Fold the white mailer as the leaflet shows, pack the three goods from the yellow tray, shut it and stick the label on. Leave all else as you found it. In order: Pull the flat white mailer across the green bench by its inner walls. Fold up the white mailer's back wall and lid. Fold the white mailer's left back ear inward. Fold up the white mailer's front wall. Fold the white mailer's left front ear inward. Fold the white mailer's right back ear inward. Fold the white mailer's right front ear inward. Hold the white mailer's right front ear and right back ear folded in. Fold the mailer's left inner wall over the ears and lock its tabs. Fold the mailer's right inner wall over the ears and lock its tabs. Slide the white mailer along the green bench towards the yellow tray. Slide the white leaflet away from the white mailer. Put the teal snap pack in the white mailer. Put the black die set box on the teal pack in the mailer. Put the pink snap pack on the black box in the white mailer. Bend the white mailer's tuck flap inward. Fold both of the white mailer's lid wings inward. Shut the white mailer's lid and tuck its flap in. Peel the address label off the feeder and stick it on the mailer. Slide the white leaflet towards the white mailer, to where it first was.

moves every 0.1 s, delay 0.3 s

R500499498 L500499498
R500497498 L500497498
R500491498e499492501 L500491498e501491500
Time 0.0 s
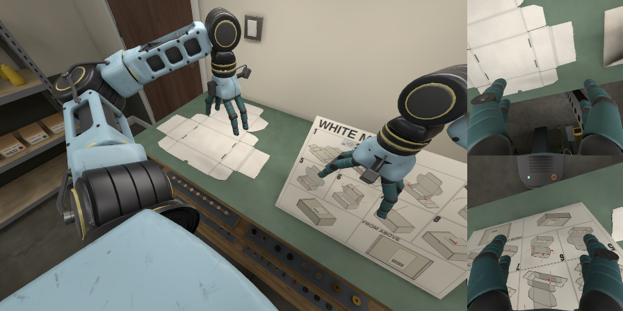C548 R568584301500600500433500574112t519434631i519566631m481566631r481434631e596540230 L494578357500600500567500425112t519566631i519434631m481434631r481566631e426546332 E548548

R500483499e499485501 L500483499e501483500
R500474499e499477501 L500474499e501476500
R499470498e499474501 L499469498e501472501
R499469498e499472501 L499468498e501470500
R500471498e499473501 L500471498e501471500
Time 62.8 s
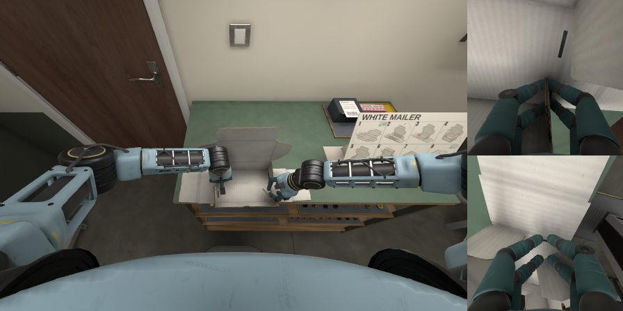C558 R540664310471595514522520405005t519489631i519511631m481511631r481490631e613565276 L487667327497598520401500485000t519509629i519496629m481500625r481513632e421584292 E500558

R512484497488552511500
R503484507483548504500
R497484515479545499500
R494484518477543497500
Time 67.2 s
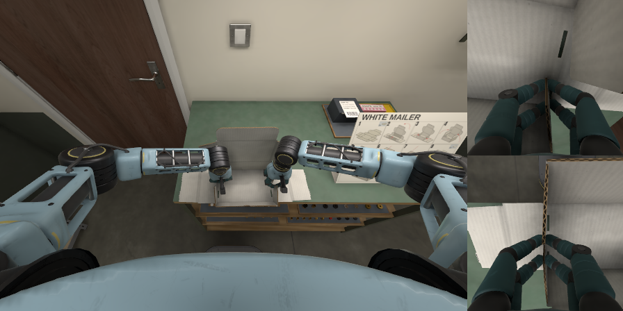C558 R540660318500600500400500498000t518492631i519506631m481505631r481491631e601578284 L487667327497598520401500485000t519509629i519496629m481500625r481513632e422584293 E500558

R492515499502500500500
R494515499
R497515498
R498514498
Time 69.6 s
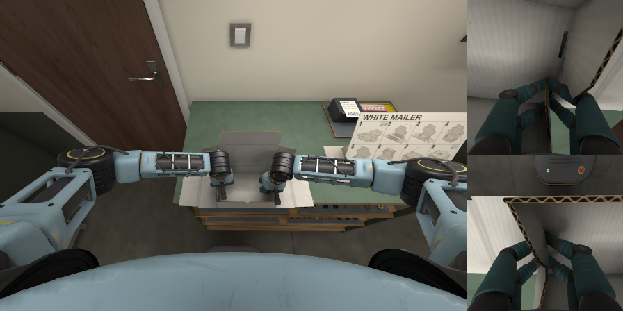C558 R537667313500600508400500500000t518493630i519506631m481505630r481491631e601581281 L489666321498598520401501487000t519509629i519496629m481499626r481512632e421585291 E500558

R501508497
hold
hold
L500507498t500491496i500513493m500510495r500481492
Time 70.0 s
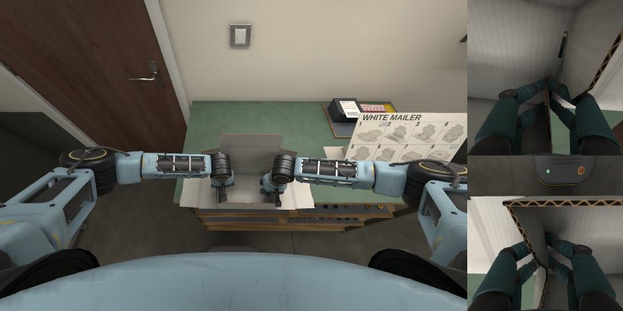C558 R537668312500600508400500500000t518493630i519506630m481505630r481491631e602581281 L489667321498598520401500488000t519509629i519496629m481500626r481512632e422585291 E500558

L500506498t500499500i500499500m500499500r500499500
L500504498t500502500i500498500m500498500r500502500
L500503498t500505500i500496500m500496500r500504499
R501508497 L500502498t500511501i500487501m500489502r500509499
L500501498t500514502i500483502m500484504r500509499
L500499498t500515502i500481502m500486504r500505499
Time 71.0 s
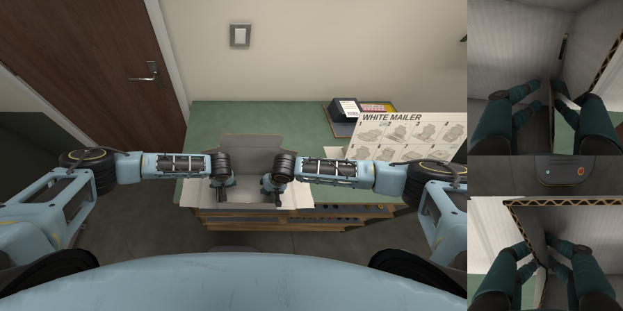C558 R537667312500600508400500501000t518493630i519506630m481505630r481491631e601581281 L490666320498598520401501488021t518519629i519483630m481485629r481522631e422585291 E500558

L487455495498509499500t500496500i500504500m500498501r500499500
L483460492499509499500t500498500i500501500m500497501
L478467489500508498500t500495498i500508497m500504498r500495498
L469479485502507497500t500499501i500499501m500496501r500504501
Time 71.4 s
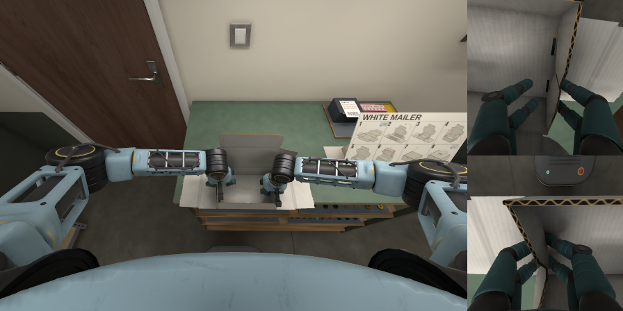C558 R537667312500600508400500500000t518493630i519506630m481505630r481491631e601581281 L487659319500598519400501493032t518525631i519477631m481483630r481518630e417581292 E500558

L462489481504507495500
L457497478505507494500
L457503476505507492500t500501500
L465518471506507489500i500499500
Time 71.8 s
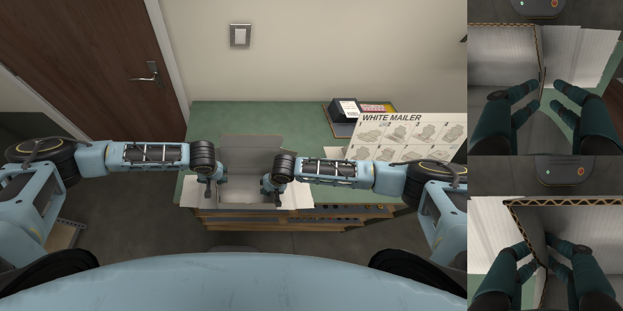C558 R537668312500600508400500500000t518493630i519506630m481505630r481491631e601581281 L481648317504598519400504502019t518519630i519484629m481485630r481515629e406575289 E500558

L474534464507505486500
L476543455510499486500
L474542449512491489500
L470537444514483491500
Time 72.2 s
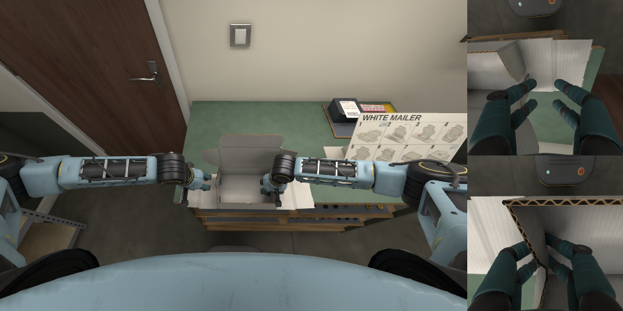C558 R538668312500600508400500500000t518493630i519506630m481505630r481491631e602581281 L468648310514596524401512510026t518521631i519479631m481479631r481520631e390571276 E500558

L469535444515480494500
L472535455522483500500e500523466
L477537469530488508500e514538480
L484538487538494516500
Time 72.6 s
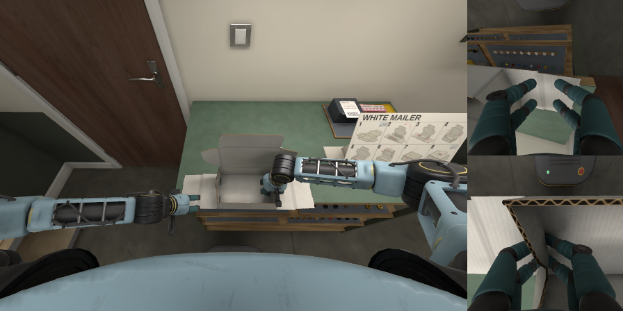C558 R538668312500600508400500500000t518493630i519506630m481505630r481491631e602581281 L459662295524590537403524506026t518521631i519479631m481479631r481521631e382574259 E500558

L490536499542498520500
L496526510537500517500
L500515518529500512500
L502507525520500506500
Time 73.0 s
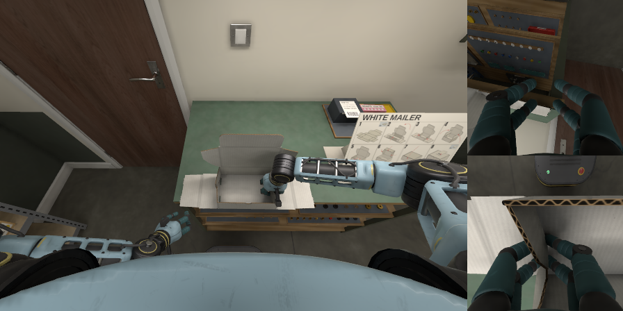C558 R538668313500600508400500500000t518493630i519506630m481505630r481491631e602581281 L450674285512576564402518498026t518521631i519479631m481479631r481521631e384584250 E500558

L502501527514499503500
L502489521509499501500
L502475513
L503466508501500500500e485484505
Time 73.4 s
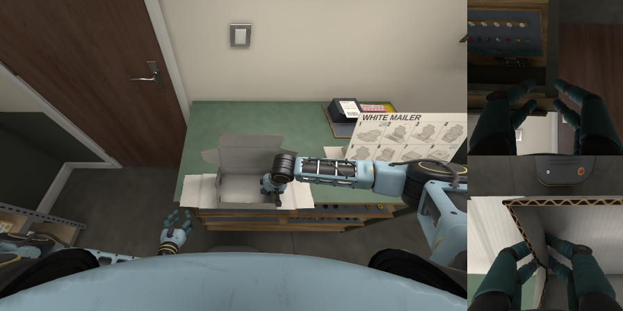C558 R537668313500600508400500500000t518493630i519506630m481505630r481491631e601581281 L448681290502550587400502501026t518521631i519479631m481479631r481521631e395598249 E500558

L505462506499500500500
L508461506497500500500
L512461507497500500500
L516463508497500500500m500500499
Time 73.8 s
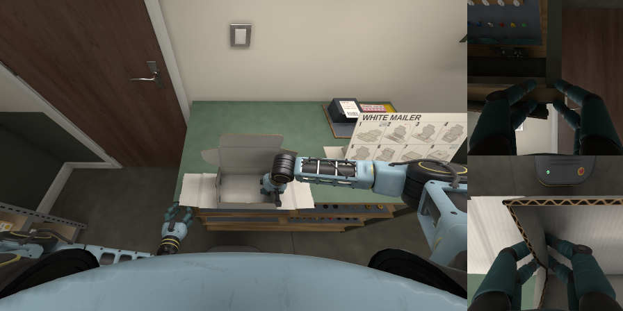C558 R537668313500600508400500500000t518493630i519506630m481505630r481491631e601581281 L448675296501543590400501501026t518521631i519479631m481479631r481521631e394597251 E500558

L520465510497500500500
L523467511496500500500
L526470513496500500500m500497501
L529472514496500499500m500497501
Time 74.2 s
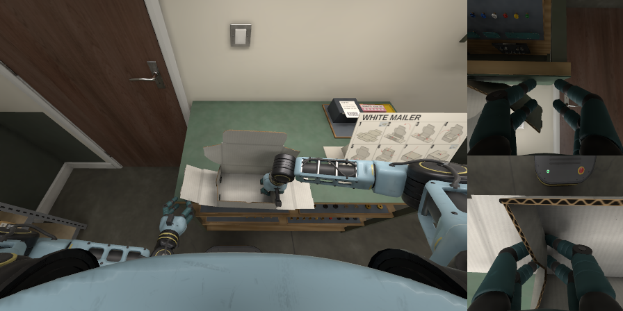C558 R538667313500600509400500501000t518493630i519506630m481504630r481491631e602581281 L452662298501547588400501501026t518521631i519479631m481480631r481521631e390591252 E500558

L530475514495500500500m500497501e511507517
L532479516495500500500m500497501e515509520
L533483518495500500500
L534486519495500500500
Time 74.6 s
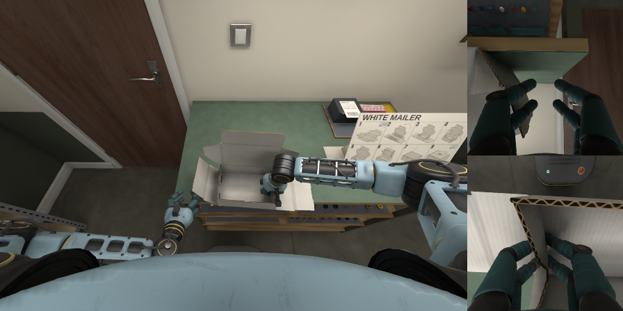C558 R538668313500600508400500501000t518493630i519506630m481505630r481491631e602581281 L459652301502551586400501501026t518521631i519479631m481480631r481521631e390591254 E500558

L533489518495500500500
L524492513
Lm500501500
Li500499500
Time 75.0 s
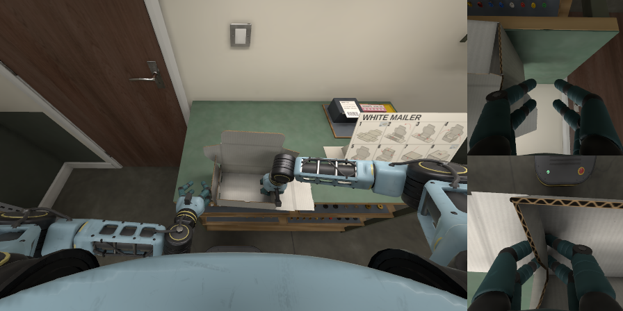C558 R537667312500600508400500501000t518493630i519506630m481505630r481491631e602581281 L469646307502556583400501501026t518521631i519479631m481478631r481521631e395594260 E500558

Li500498500
hold
hold
L505500503499501500500i500497500
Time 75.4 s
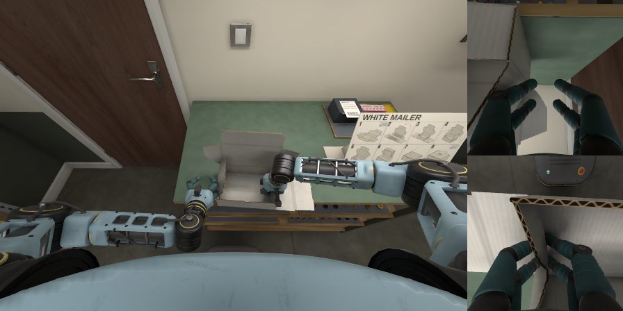C558 R538667312500600508400500501000t518493630i519506630m481505630r481491631e602581281 L475644310502558581400501501025t518521631i519480631m481478631r481521631e399596263 E500558

L508499506498502501500
L511499508498503501500
L512500509497503501500i500497500
L513500508498504502500i500497500
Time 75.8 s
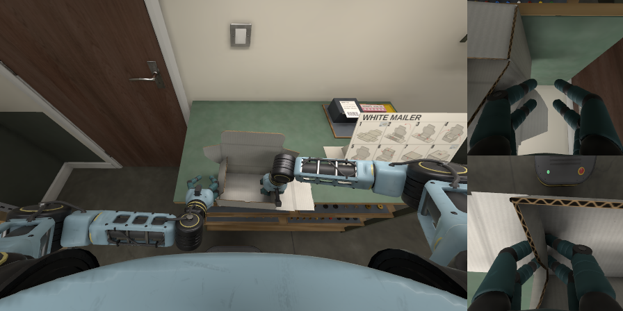C558 R538667312500600508400500501000t518493630i519506630m481505630r481491631e602581281 L475644310503559581400501502025t518521631i519480631m481479631r481521631e400596264 E500558

L513500507498504503500
L514500505499504505500
L515501503500504506500
L515503502500505507500
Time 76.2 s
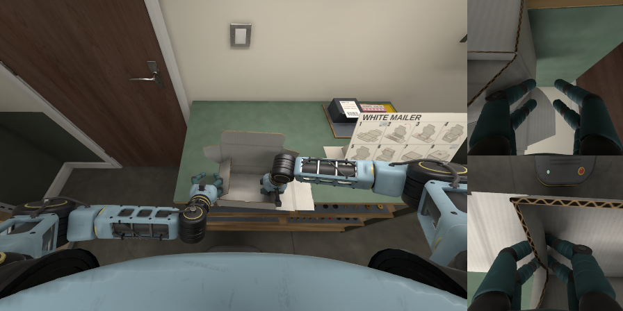C558 R538667312500600508400500501000t518493630i519506630m481505630r481491631e602581281 L479644313505561579400500507027t518521631i519479631m481479631r481521631e401596266 E500558

L515506502501506507500
L513509502501506507500i500491503
L511512502501506507500i500488504
L508514502500505507500i500484505
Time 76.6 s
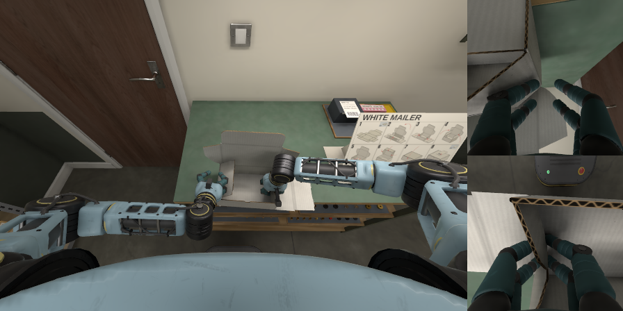C558 R538668313500600508400500501000t518493630i519506630m481505630r481491631e602581281 L483644314505562579401493512020t518521631i519485629m481479631r481521631e405597269 E500558

L506517502500504506500i500481506
L502519502500503505500i500477507
L499520502t500503500i500471507m500497500r500503500e504501502
L497524502499499500500i500466508
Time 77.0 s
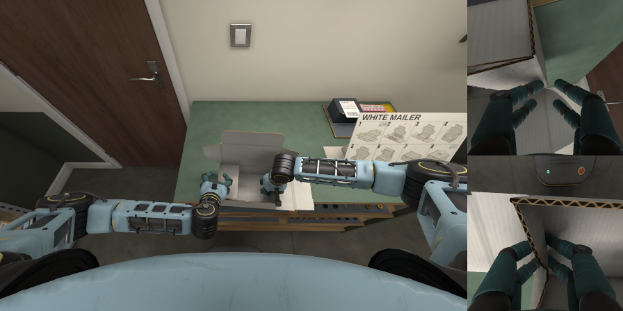C558 R538668313500600508400500501000t518493630i519506630m481505630r481491631e601581282 L486647315506562579403486518015t518521631i519490626m481479631r481521631e408599271 E500558

L496528501499497498500i500461509r500503500
R500501502500500500500 L499501502500500500500t500499500i500458511m500501500r500499500
Lt500498500i500453511r500499500
Li500452510
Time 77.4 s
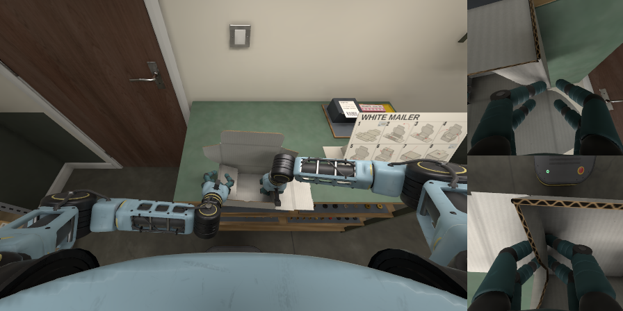C558 R537668313500600508400500501000t518493630i519506630m481505630r481491631e601581282 L487648316506561579403485520013t518524631i519495622m481476631r481523631e409599272 E500558

Li500456506
Li500481499
R500501499 Li500497500
Li500507500
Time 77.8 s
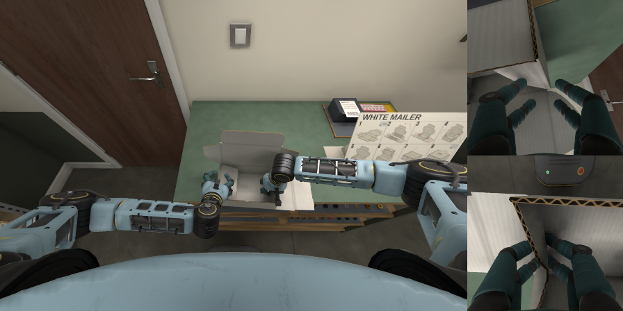C558 R537667313500600508400500501000t518493630i519506630m481505630r481491631e601581281 L487648316507561579403484520048t518522631i519458633m481478631r481522631e409598271 E500558

Li500514501
Li500519500
Li500521499
Li500521498
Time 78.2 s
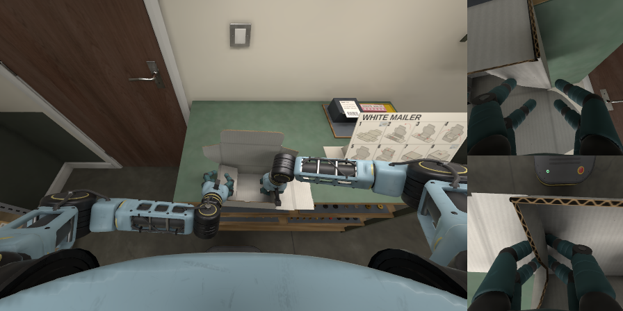C558 R537667313500600508400500501000t518493630i519506631m481505630r481491631e601581281 L487648315506561579403484520056t518522631i519450633m481478631r481522631e409599271 E500558

Li500520497
Li500518497
Li500515496
Li500513497
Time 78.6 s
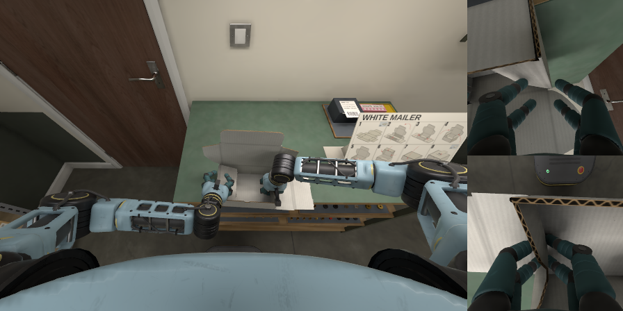C558 R537667313500600508400500501000t518493630i519506631m481505630r481491631e601581281 L487648315507561579403484520038t518522631i519469633m481478631r481522631e409599271 E500558

Rt501523486i500465475m500468476r500534476 L499502500498499500500t500507500i500503498m500493500r500507500
R500503499t501525484i500462471m500465472r500537472 L500503500492498500500t500511500i500495499m500489500r500511500
R500504499t501525483i500462469m500464470r500538470 L500504501485496500500i500492499
R500506499 L501504501479495499500i500490500
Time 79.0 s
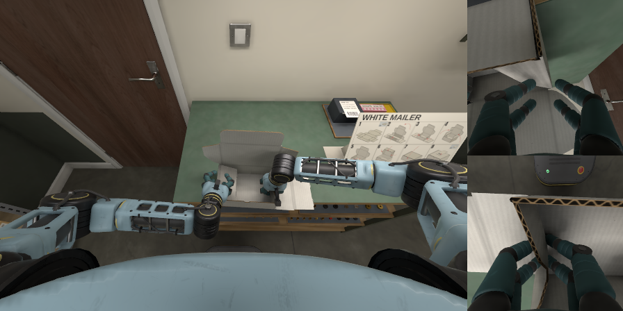C558 R537667313500600508400500501000t518493630i519506631m481505630r481491631e601581281 L487648315507561579403485520027t518522631i519479630m481478631r481522631e408599271 E500558

R500507499i500462469 L503504501477494499500i500490501
L504504502476494499500i500491501
L504504502476494499500i500492501
L503504502476494498500i500494501
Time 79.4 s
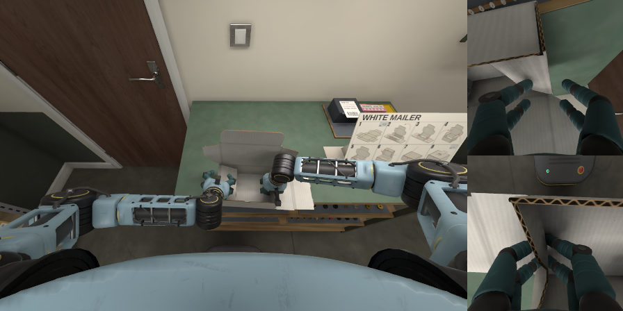C558 R537668313500600508400500501000t518493630i519506630m481504630r481492631e601581281 L487649316504573568402489518044t518533631i519473629m481468631r481532631e410598272 E500558

L503504502477494498500i500496501
L504504502477494498500i500498501
L504504502477494498500i500499501
L503505502479495499500i500500501
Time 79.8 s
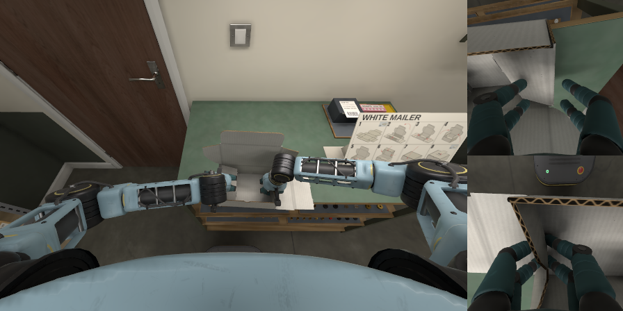C558 R537668313500600508400500501000t518493630i519505630m481504630r481492631e601581281 L488651316501588547401494513052t518533631i519465630m481467631r481533631e413598275 E500558

L503505502483496499500i500501501
L502507501488497499500i500502501
L501508500492498500500i500503501
L500510499495499500500
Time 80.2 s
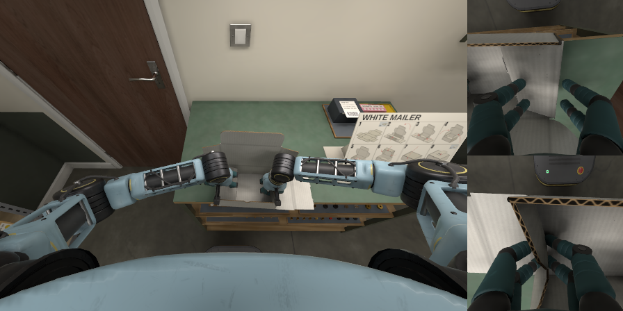C558 R537668313500600508400500501000t518493630i519505630m481504630r481492631e601581281 L489652316501597523400499508053t518533631i519464631m481467631r481533631e416598278 E500558

L500511499496500501500i500502500
L500511499497500500500i500502500
L500510500497500501500
Li500501500
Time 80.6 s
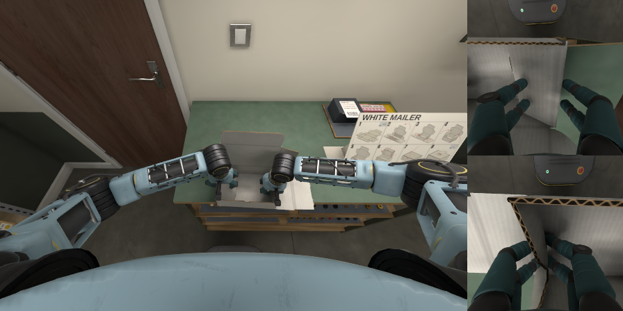C558 R537668313500600508400500501000t518493630i519505630m481504630r481492631e601581281 L490655316501599514400500506051t518533631i519466632m481467631r481533631e419598279 E500558

L500504500
hold
hold
Lt500499500i500501500m500501500r500499500
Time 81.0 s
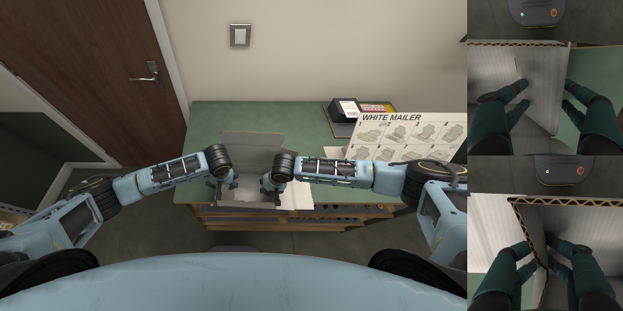C558 R537668313500600508400500501000t518493630i519505630m481504630r481492631e601581281 L490658316500599510400500506049t518533631i519467631m481467631r481533631e420599279 E500558

L498503500t500495500m500505500r500495500
L496505501
L495506501501500500500t500495500m500505500r500495500
L495506501502500500500t500495500m500506500r500495500
L496506500503500500500t500495500m500501500r500495500
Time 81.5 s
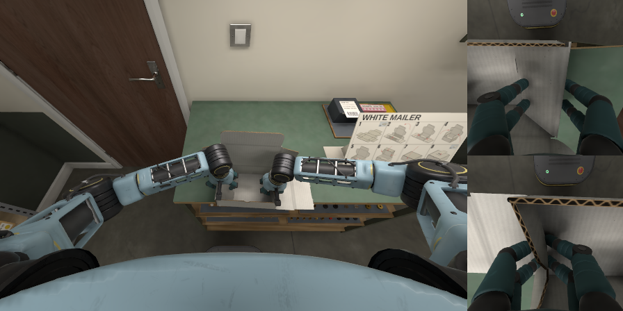C558 R537668313500600508400500501000t518493630i519505630m481504630r481492631e601581281 L490658316500599510400500506048t518532631i519468631m481468631r481532631e420599279 E500558

L496506500504500500500t500495500r500495500
L496506500504500500500t500495500r500495500
L496505500505500500500t500495500r500495500
L496505500506500500500t500495500r500495500
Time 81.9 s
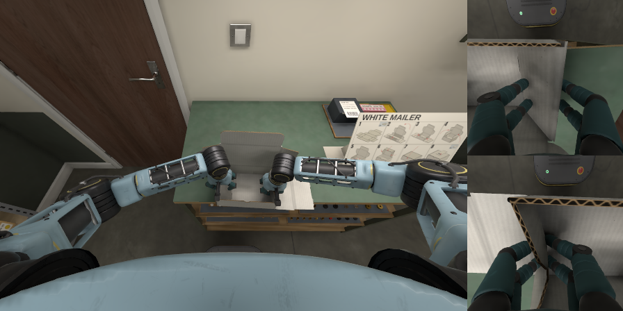C558 R537668313500600508400500501000t518493630i519505630m481504630r481492631e601581281 L488660316501599512400500506041t518525631i519468631m481472632r481526631e419599278 E500558

L496505500506500500500t500495500r500495500
L496505500507500500500t500495500r500495500
L497505500508500499500t500495500r500495500
L497505500508500499500t500495500r500495500
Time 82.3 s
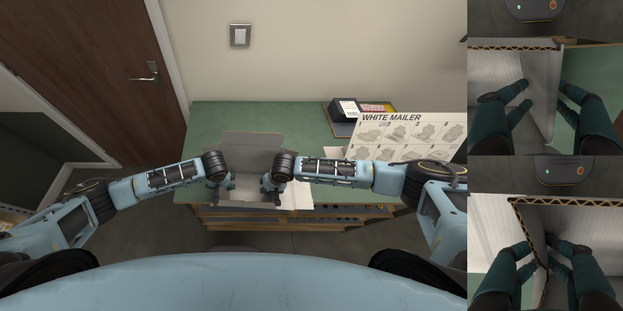C558 R537668313500600508400500501000t518493630i519505630m481504630r481492631e601581281 L487661316501599517400500506036t518519631i519468631m481471632r481521631e417599277 E500558

L497505500508500499500t500501500r500495500e494499496
L497504500508500500500i500501500r500495500
L498504500508500500500t500502500r500495500
L498503500506500500500t500493498i500509499m500509498r500492497
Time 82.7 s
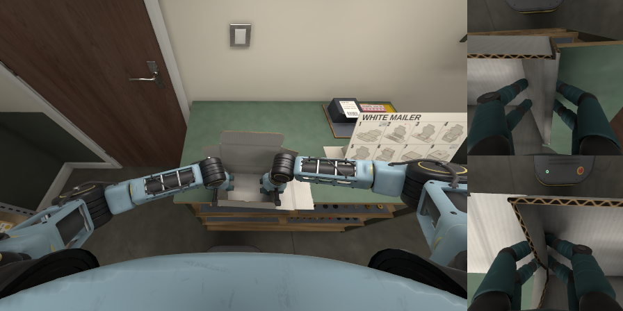C558 R537668313500600508400500501000t518493630i519505630m481504630r481492631e601581281 L486663316502597525400500506031t518514631i519467631m481471632r481515631e415600275 E500558

Lt500482492i500527492m500527491r500477487
Lt500474486i500541483m500540481r500466476
Lt500477486i500542480m500541478r500464472
Li500538481m500538479
